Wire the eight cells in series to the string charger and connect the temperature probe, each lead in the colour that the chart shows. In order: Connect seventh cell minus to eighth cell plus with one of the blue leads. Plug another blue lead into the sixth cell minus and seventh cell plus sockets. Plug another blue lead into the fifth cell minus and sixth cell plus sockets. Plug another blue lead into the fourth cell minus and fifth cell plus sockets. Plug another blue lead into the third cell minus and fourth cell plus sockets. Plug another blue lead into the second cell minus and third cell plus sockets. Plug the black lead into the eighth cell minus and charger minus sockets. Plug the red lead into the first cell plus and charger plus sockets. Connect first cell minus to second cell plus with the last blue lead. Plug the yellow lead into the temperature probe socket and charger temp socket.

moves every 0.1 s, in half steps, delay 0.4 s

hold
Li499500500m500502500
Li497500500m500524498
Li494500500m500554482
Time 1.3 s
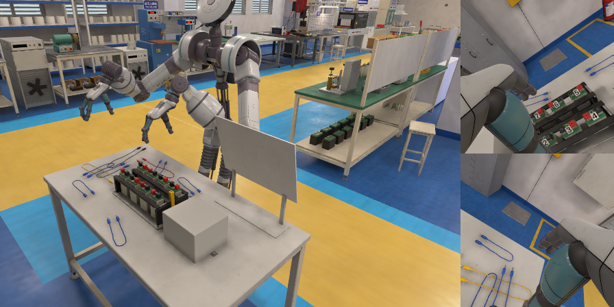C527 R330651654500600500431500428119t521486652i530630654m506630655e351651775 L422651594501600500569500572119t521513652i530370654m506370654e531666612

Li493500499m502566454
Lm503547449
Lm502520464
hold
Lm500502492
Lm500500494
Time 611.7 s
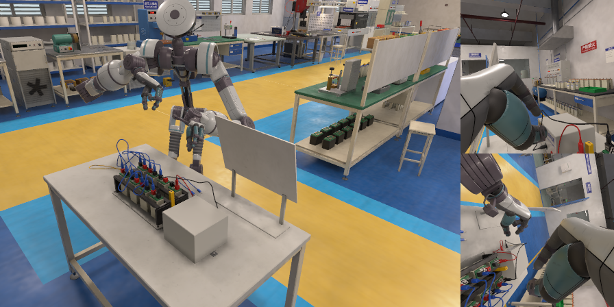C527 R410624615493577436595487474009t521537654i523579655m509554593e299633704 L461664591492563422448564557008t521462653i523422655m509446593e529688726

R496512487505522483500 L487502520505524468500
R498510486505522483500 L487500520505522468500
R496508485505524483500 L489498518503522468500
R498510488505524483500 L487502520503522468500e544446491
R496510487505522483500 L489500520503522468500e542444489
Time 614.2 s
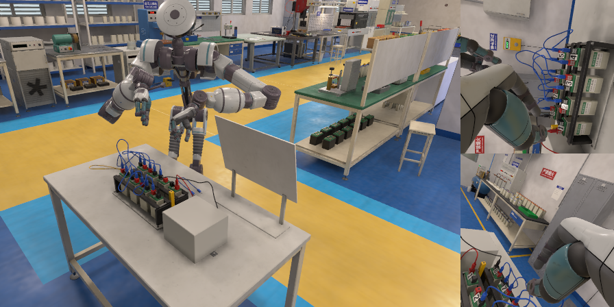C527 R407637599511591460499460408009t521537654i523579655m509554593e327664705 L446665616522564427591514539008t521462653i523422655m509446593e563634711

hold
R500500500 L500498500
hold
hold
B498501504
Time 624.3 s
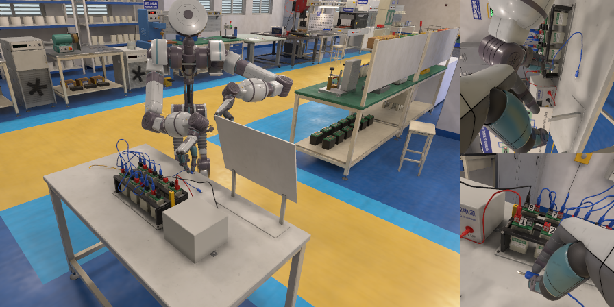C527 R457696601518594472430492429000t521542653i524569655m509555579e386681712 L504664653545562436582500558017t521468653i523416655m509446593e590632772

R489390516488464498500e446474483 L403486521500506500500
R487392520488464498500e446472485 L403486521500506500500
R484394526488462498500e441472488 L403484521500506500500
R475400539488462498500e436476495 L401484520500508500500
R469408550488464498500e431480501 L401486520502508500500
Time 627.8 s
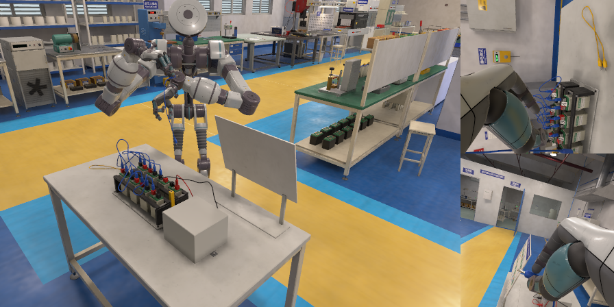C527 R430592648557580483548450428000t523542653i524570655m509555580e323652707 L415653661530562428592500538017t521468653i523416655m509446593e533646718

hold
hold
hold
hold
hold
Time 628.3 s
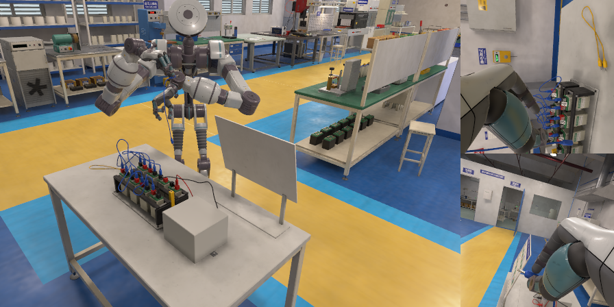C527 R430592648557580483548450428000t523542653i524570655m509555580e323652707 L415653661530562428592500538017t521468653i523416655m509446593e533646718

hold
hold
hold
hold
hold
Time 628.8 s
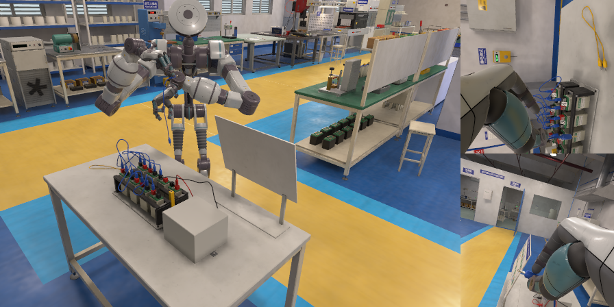C527 R430592648557580483548450428000t522542654i524570655m509555580e323652707 L415653661530562428592500538017t521468653i523416655m509446593e533646718

hold
hold
hold
hold
hold
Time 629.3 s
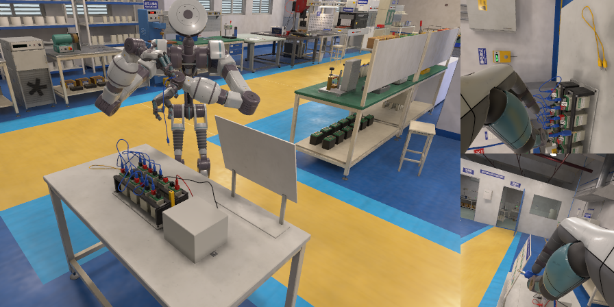C527 R430592648557580483548450428000t522542654i524570655m509555580e323652707 L415653661530562428592500538017t521468653i523416655m509446593e533646718

hold
Rt499507498
hold
hold
hold
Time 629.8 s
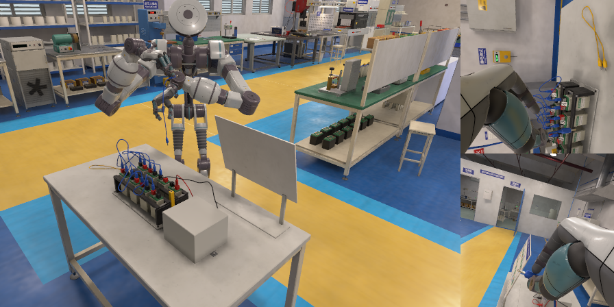C527 R430592648557580483548450428000t522542654i524570655m509555580e323652707 L415653661530562428592500538017t521468653i523416655m509446593e533646718

hold
hold
hold
hold
hold
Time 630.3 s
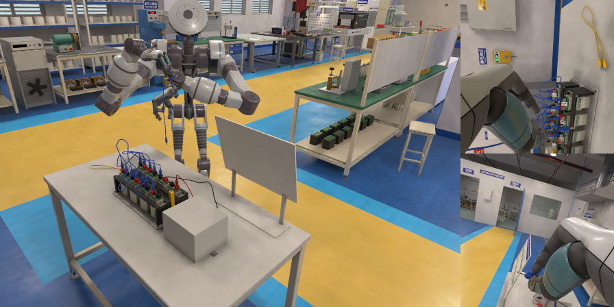C527 R430592648557580483548450428000t521542653i524570655m509555580e323652707 L415653661530562428592500538017t521468653i523416655m509446593e533646718

hold
hold
Rt502506498
hold
hold
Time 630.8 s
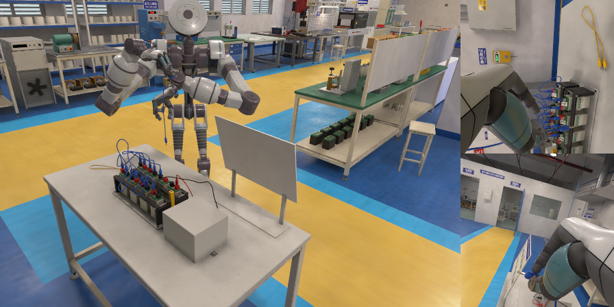C527 R430592648557580483548450428000t521542653i524570655m509555580e323652707 L415653661530562428592500538017t521468653i523416655m509446593e533646718

hold
hold
hold
hold
hold
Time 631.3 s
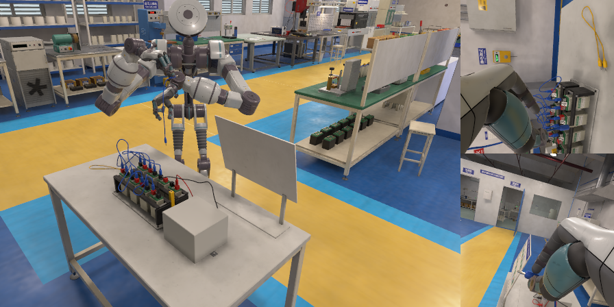C527 R430592648557580483548450428000t522542653i524570655m509555580e323652707 L415653661530562428592500538017t521468653i523416655m509446593e533646718

hold
hold
hold
hold
L502510490502504500500
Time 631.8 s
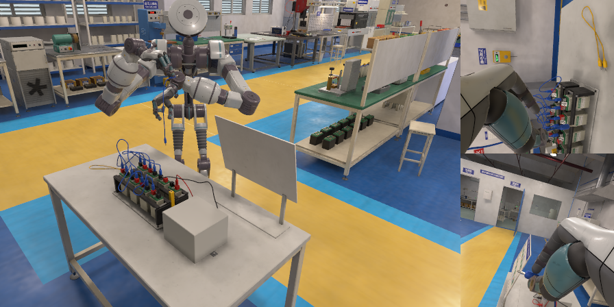C527 R430592648557580483548450428000t522542653i524570655m509555580e323652707 L415653661530562428592500538017t521468653i523416655m509446593e533646718

L503524480506508499500
L508542463514514500500
L510556451518518503500
L513562443518520503500e532492515
L511560443518520503500
L510544449512514502500
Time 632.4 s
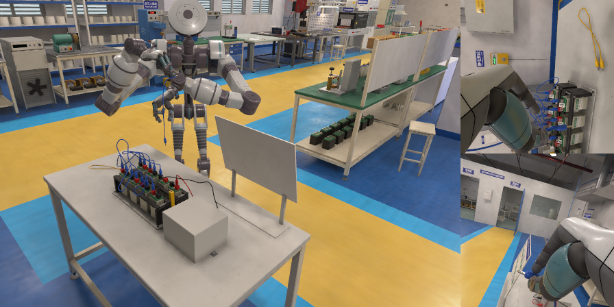C527 R430592648557580483548450428000t522542653i524570655m509555580e323652707 L415656658528564428594499535017t521468653i523416655m509446593e534646719

L507534457508508503500
L506524463
L508518467
L506512475500502500500
L503508484
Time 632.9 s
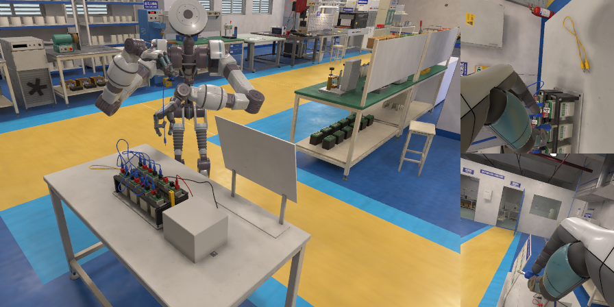C527 R430592648557580483548451428000t522542653i524570655m509555580e323652707 L418671645517574435598496521017t521468653i523416655m509446593e540645721

L501504492
hold
hold
hold
Lt500498500i500502500
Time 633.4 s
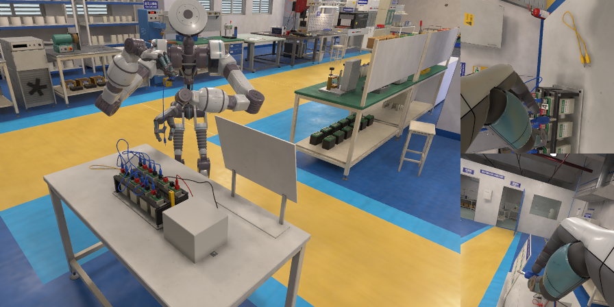C527 R430592648557580483548450428000t522542653i524570655m509555580e323652707 L419675638515575435598496519017t521468653i523416655m509446593e540645721

Lt500494500i500505500
hold
Li501505500
Lt500496500i501505500
Li501505500
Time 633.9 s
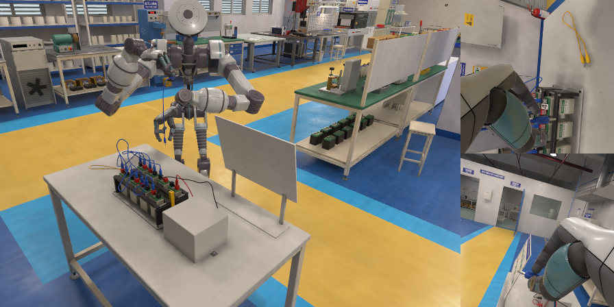C527 R430592648557580483548450428000t522542653i524570655m509555580e323652707 L419675638515575435598496519015t521467653i523417655m509446593e540645721

Lt500496500i500505500
Lt500496500i500505500
Lt500496500i500505500
Lt500496500i501506500
Lt501497499i501505498m500500499
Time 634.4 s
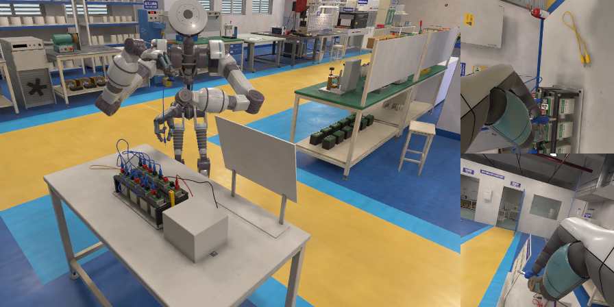C527 R430592648557580483548450428000t522542653i524570655m509555580e323652707 L419675638515575435598496519004t521460653i524425655m509446593e540645721

Lt501492497i502509496m500500496
Lt502487496i502512495
Lm500500496
Lm500500496
Lm500500496
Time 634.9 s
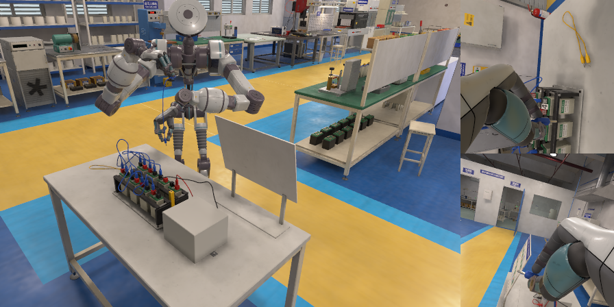C527 R430592648557580483548450428000t522542653i524570655m509555580e323652707 L419675638515575435598496519000t521458653i524429655m509446593e540645721

Lm500500496
hold
Lm500500496
hold
Lm500500496
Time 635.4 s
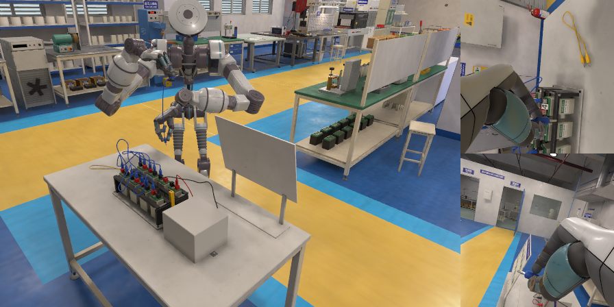C527 R430592648557580483548450428000t522542653i524570655m509555580e323652707 L419675638515575435598496519000t521457653i524430655m509446586e540645721

hold
Lm500499498
hold
hold
hold
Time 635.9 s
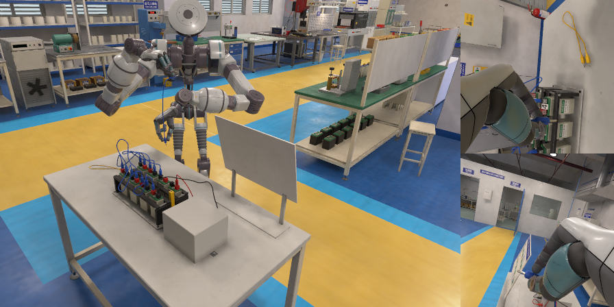C527 R430592648557580483548450428000t522542653i524570655m509555580e323652707 L419675638515575435598496519000t521457653i524430655m509446580e540645721

R492506497498496502500 L508492503500502500500
R481514495493492505500 L515484509500508500500
R461528490488488512500 L528470517500514502500
R446538485481484517500 L537460522500520502500
R436546481478480521500t501506499i501492498 L544452526500524502500
R436548481476478520500t501508499i502491497 L544450528500526502500e567446525
R442550484476476522500t501509498i502489496m500500499 L539450525502524502500
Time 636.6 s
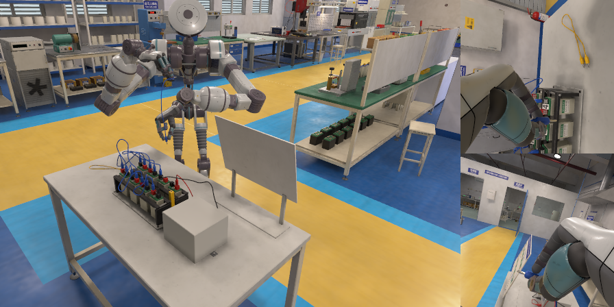C527 R428593647557581483551450430000t522542653i524570655m509555580e321653709 L421673639514575435599496517000t521457653i524430655m509445579e542644722

R449552488478476523500t502511497i502489496 L529448521502520502500
R457550489478478523500t502513496i502489496m500501499 L519448517501516504500
R465552492476478522500t502512497i501490497m500501499 L514450514502514502500
R468550495476478522500t502510497i501491497 L510450514502514502500
R468550495478478523500t501506498i500494498 L510448512502514502500
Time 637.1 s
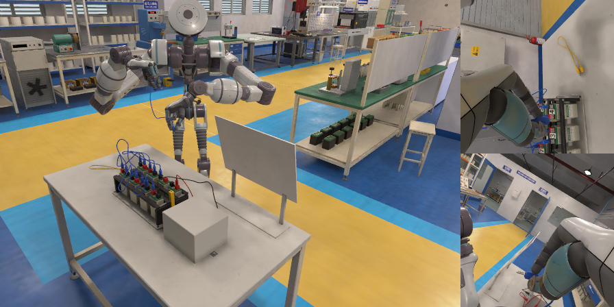C527 R411606643544586474572449454000t521541654i525568655m509555580e309654718 L431660646498574433600498495000t521457653i524430655m509445579e557633728

R470552495478478523500t502507498m500499501 L508448511502514502500
R472552495476476522500i501495498 L504448511502512502500e510470502
R478552498476476522500 L496450510500508502500e505472497
R486550502478476521500i501494498 L491448507499506504500e497474491
R491552505478476521500 L485452506502506502500
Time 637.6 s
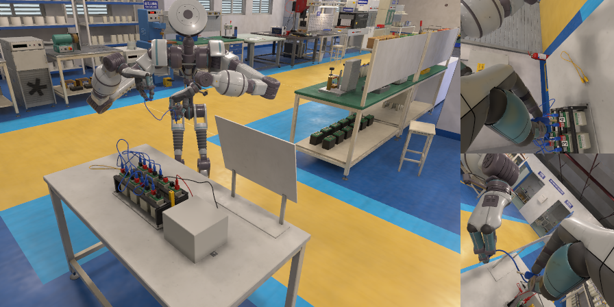C527 R402620640534587463588457480001t521541653i525568655m509556579e303655726 L434647650487574434598501482000t521457653i524430655m509445579e563625730

R493550503476476520500 L483448503502504502500
R493550505476476520500 L481450503500502502500
R493552505478476521500m500500501 L479452505499502504500
R493550505478476521500i501495498 L479450505500504502500
R497552506479478519500 L477450502500502502500
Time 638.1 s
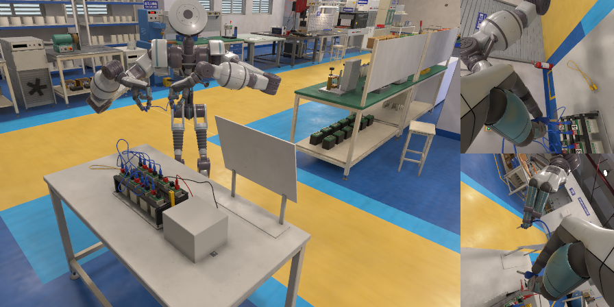C527 R397633640527583451596474509001t522541653i525569655m509555580e300657731 L431633652481574435597503475000t521457653i524430655m509445579e564618729

R509554510483484515500 L466448498500498502500
R522554516488490512500 L450448494499494504500e463464466
R535550520495498507500 L435450487499488504500
R543546521498504502500 L430452484500484502500
R538536518500506500500 L443464489500488502500
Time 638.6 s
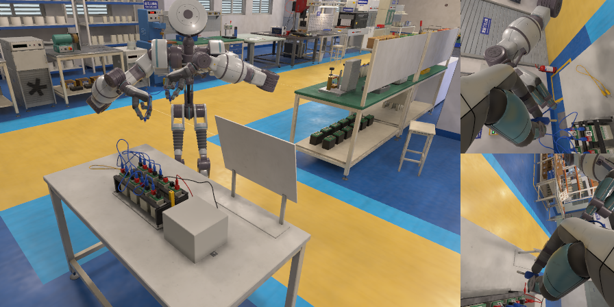C527 R396647641525576439595495532000t522541653i525569654m509555581e297659736 L426620653478573436596505474000t521457653i524430655m509445579e560613724

R524522512500506500500t501506499i500495499 L463478494500492502500
R513510508t500502500i500498500 L484490497
Rt500499500i501500500
R500500500i500501500
Rt500495500i499508500m500499505 L500500500t503488496
